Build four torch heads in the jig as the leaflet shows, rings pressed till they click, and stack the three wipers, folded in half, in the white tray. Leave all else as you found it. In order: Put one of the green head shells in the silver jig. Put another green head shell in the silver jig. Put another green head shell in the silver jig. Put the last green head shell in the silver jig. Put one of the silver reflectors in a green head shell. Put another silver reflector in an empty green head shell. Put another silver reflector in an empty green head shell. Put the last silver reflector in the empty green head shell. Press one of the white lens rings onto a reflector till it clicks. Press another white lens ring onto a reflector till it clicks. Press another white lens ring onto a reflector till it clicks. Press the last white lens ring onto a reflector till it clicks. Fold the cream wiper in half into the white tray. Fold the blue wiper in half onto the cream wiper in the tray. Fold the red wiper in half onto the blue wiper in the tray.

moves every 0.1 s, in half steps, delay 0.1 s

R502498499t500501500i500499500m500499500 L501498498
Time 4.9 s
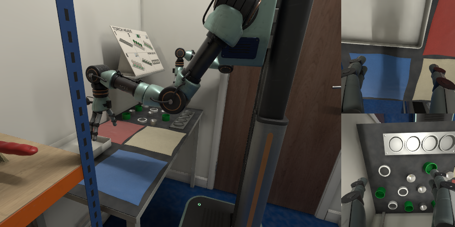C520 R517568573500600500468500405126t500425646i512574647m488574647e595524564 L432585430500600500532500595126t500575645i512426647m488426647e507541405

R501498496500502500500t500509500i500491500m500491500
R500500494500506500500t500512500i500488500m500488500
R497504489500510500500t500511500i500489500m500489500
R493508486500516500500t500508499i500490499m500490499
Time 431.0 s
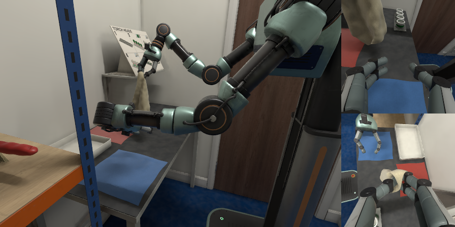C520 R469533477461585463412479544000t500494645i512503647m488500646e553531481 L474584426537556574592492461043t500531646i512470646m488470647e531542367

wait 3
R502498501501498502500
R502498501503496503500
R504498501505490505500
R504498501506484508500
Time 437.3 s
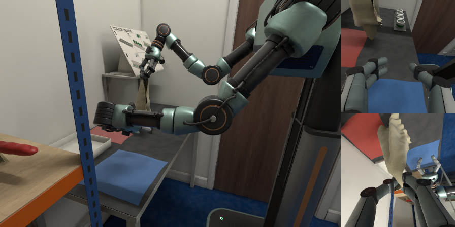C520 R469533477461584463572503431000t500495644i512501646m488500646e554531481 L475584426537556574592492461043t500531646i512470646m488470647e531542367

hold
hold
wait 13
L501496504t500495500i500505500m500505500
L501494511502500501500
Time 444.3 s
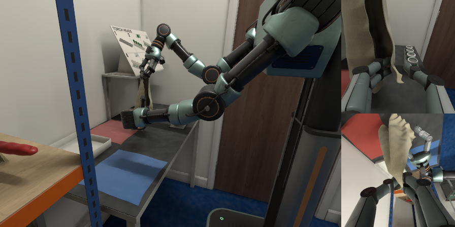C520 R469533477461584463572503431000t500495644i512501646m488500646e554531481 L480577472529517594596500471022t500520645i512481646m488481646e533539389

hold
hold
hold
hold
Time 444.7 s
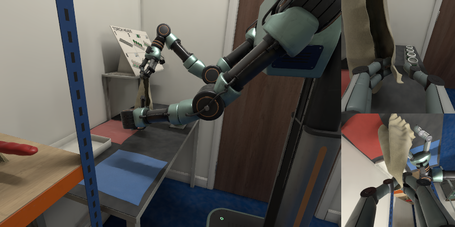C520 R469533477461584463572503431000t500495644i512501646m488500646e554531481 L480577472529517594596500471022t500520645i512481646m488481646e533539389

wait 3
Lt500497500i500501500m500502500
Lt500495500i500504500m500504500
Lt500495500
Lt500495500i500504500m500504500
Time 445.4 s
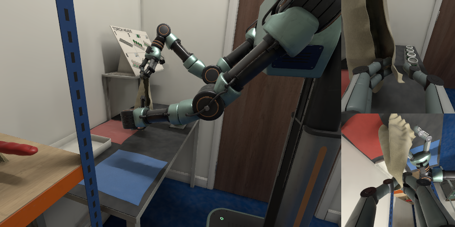C520 R469533477461584463572503431000t500495644i512501646m488500646e554531481 L480577472529517594596500471019t500518646i512482646m488482646e533539389

Lt500495500i500504500m500504500
Lt500495500i500504500m500504500
Lt500495500i500504500m500504500
Lt500495500i500504500m500504500
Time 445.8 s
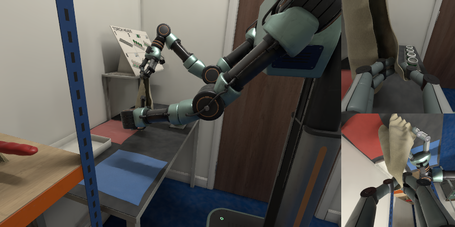C520 R469533477461584463572503431000t500495644i512501646m488500646e554531481 L480577472529517594596500471008t500512646i512487646m488487646e533539389

Lt500495500i500504500m500504500
Lt500495500i500504500m500504500
Lt500495500i500504500m500505500
Lt500495500i500504500m500505500
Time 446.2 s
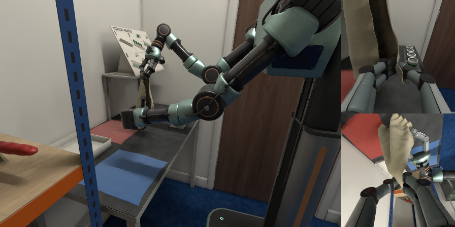C520 R469533477461584463572503431000t500495644i512501646m488500646e554531481 L480577472529517594596500471000t500506646i512491646m488491646e533539389

Li500505500m500505500
Li500506500m500506500
Lt500498499i500507499m500507499
Li500508499m500507499
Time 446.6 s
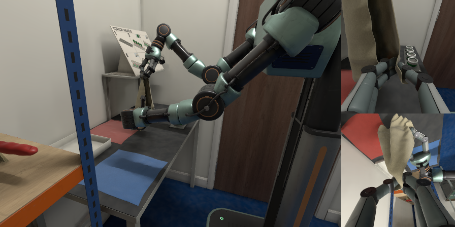C520 R469533477461584463572503431000t500495644i512501646m488500646e554531481 L480577472529517594596500471000t500505647i512492648m488493648e533539389

Lt500486493i500510495m500510495
Lt500475486i500517491m500518490
Lt500465477i500525485m500526484
Lm500525485
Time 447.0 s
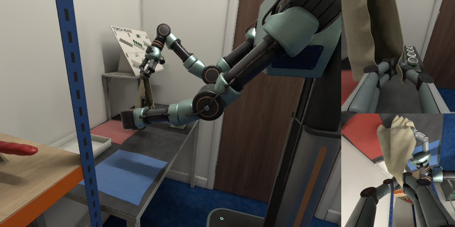C520 R469533477461584463572503431000t500495644i512501646m488500646e554531481 L480577472529517594596500471000t500505647i512495647m488496648e533539389

Lt500468478i500524486
Lt500470479
hold
hold
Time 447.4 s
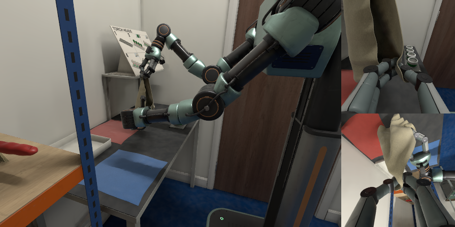C520 R469533477461584463572503431000t500495644i512501646m488500646e554531481 L480577472529517594596500471000t500502646i512495647m488497646e533539389

hold
hold
hold
hold
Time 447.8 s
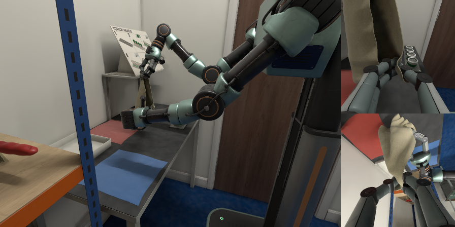C520 R469533477461584463572503431000t500495644i512501646m488500646e554531481 L480577472529517594596500471000t500502646i512495647m488497646e533539389

hold
hold
hold
hold
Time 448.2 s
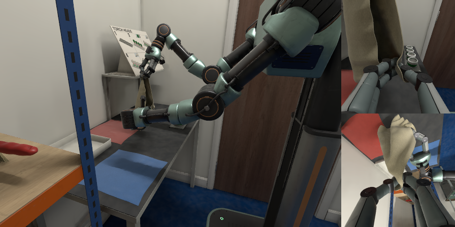C520 R469533477461584463572503431000t500495644i512501646m488500646e554531481 L480577472529517594596500471000t500502646i512495647m488497646e533539389

hold
hold
hold
hold
R502498499501502498500 L501498496
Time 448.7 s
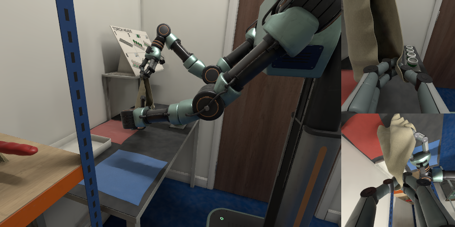C520 R469533477461584463572503431000t500495644i512501646m488500646e554531481 L480577472529517594596500471000t500502646i512495647m488497646e533539389

R501498498499504498500 L500496494
R498498499497508495500 L494496490498500501500
R496498499496514493500 L491496487
R497498497494518490500 L486496484498500501500
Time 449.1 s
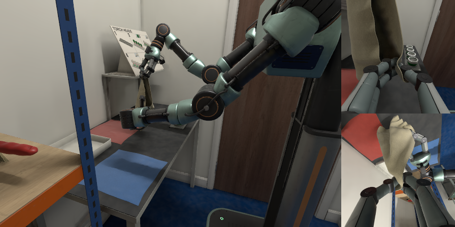C520 R468534477462585464569500427000t500495644i512501646m488500646e553531481 L479577471529519594596500471000t500502646i512495647m488497646e533539388

R495500497492520490500 L484496481495502503500
R494500498493520488500 L483496479495502503500
R494500498491522487500 L483496479495500503500
R494498498491522487500 L483496479495500503500
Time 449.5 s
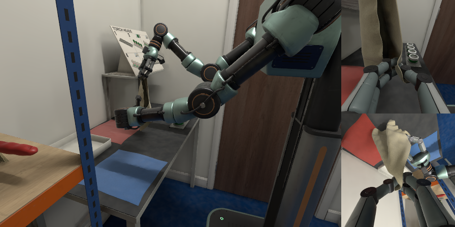C520 R467534477464586464557490418000t500495644i512501646m488500646e552529481 L475577467529522593595500470000t500502646i512495647m488497646e529537387

R492500498493522488500 L485496479495502503500
R495500497493522488500 L485496479493502502500
R495500497493522488500 L483494479493500502500
R495498497493522488500 L485494479493500502500
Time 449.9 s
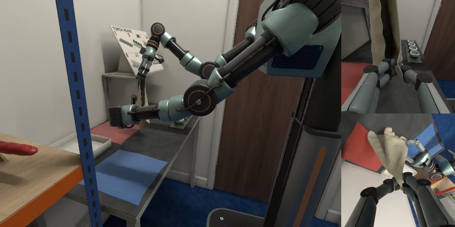C520 R465535476466587465541480411000t500495644i512501646m488500646e550527481 L471577462529526592595501469000t500502646i512495647m488498646e526534385

R495498497493522488500 L484494481493500502500
R495500497493522488500 L484492481493502504500
R495500497493522488500 L485492479493502504500
R495500497495522488500 L485492479493500504500
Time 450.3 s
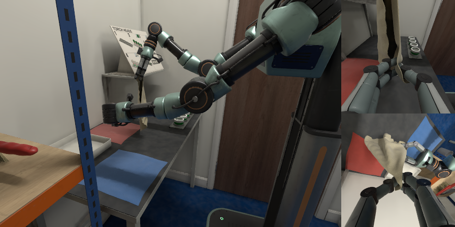C520 R463535476469589466523472407000t500495644i512501646m488500647e548525480 L467576458529532590595501469000t500502646i512495647m488498646e523532383

R497500497495522488500 L484492481491500504500
R497500495493522488500 L484490481491502504500
R495500497493522488500 L485490479493502504500
R495500497495522488500 L485492479493502504500
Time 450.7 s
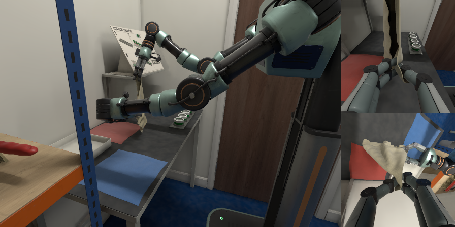C520 R461536475472590467505467406000t500495644i512501646m488500647e546523480 L463575454529538588595502468000t500502646i512495647m488498646e520530382

R497502497495522488500 L487492480491502504500
R497500497495522488500 L486490482491502504500m500522487
R497498497495524488500 L486488482491500504500
R497500495495522488500 L488488484490500506500
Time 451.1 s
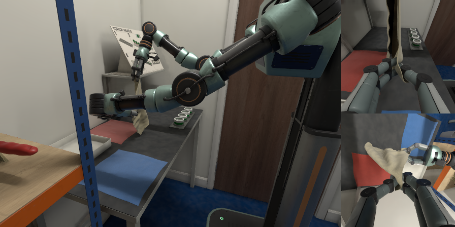C520 R460536474474591468486464408000t500495644i512501647m488500647e545520480 L459573450529544585594502467000t500502646i512495647m488498646e517526381

R497500495495522488500 L488488482490502506500
R497500497497522489500 L488486482490502506500
R499500498497522489500 L488488484491502504500
R499500496497522489500 L488488484489502503500
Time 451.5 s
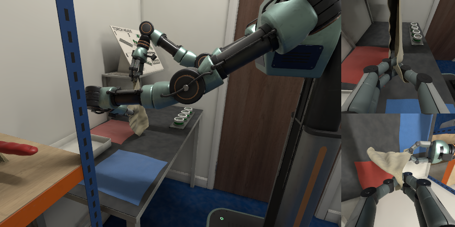C520 R459537473477592469468463413000t500495644i512501647m488500647e543518479 L455572446528551581594503466000t500502646i512495647m488498646e515525380

R499500496497522489500 L488484484488502505500
R499500496497524489500 L490486483490502506500
R499498498496524491500 L490486485490502506500
R499500498497522489500 L490486485488502505500
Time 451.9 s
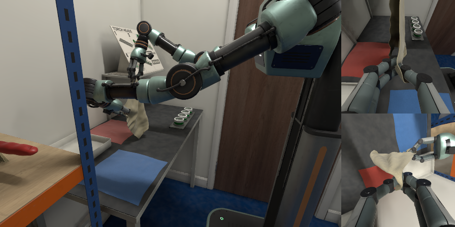C520 R458537472480593470450464421000t500495644i512501647m488500647e542516479 L452570442528558577593503464000t500502646i512495647m488498646e513521380

R499500498497522489500 L492484485488500505500
R499500496497522489500 L492484485488500505500
R501500496499522489500 L491484487488502505500
R501500496499524489500 L491482487490502506500
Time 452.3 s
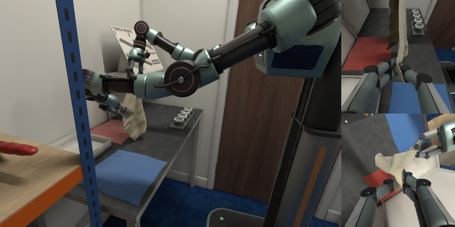C520 R457538471483594471435468432000t500495644i512501647m488500647e541513479 L449567439526566571593503463000t500502646i512495647m488498646e511520380

R501500496499524489500 L493484488488502505500
R501498496499522489500 L491484487488502505500
R501498496499522489500 L490482489488502505500
R501500496498524491500 L493482488488502505500
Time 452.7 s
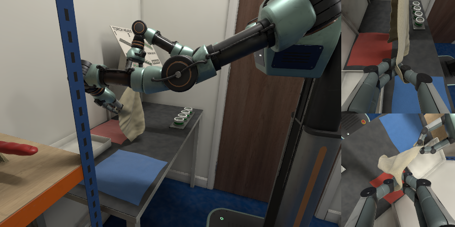C520 R456538471486595473421473445000t500495644i512501647m488500647e539511478 L446564436524572565592503462000t500502646i512495647m488498646e510516380

R501500496498522491500 L493482488488502505500
R501500496499522489500 L492482490488502505500
R503498497501524490500 L494482490488502507500
R502500499501524490500 L494480490488502507500
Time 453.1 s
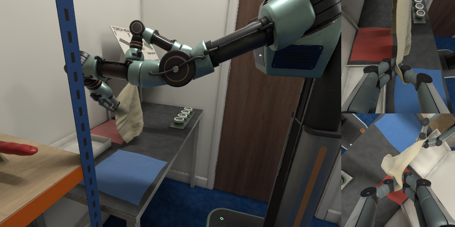C520 R456539470489596475411479459000t500495644i512501647m488500647e538508478 L443561433523578558592503460000t500502646i512495647m488498645e508513381

R503500497500522492500 L496480493488502505500
R503498497500522492500 L496480493486502505500
R505500497501524490500 L496482493486502505500
R502500499503524490500 L496478493486502507500
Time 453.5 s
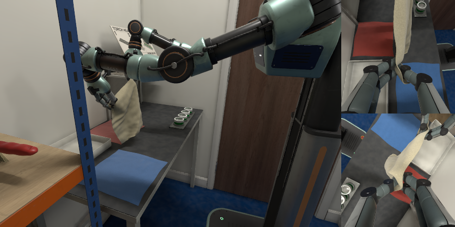C520 R456539469492597477404486476000t500495644i512501647m488500647e538506477 L441558431520584550591503458000t500502645i512495647m488499645e507511383

R503500497502522492500 L496480491488502507500
R503498497500524492500 L496480493488502507500
R505500497501524490500 L496478493486502505500
R505498497503524490500 L497478495486502505500
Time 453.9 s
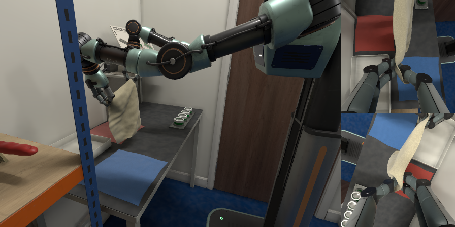C520 R456540468495598479400493493000t500495644i512501647m488500647e537504477 L439554429517590541590503457000t500501645i512495647m488499645e506508384

R505498497502522492500 L497480495488502507500
R505500497502522492500 L497478495488502507500
R505500495502524492500 L499478496486502507500
R507498496502524492500 L501478496484504506500
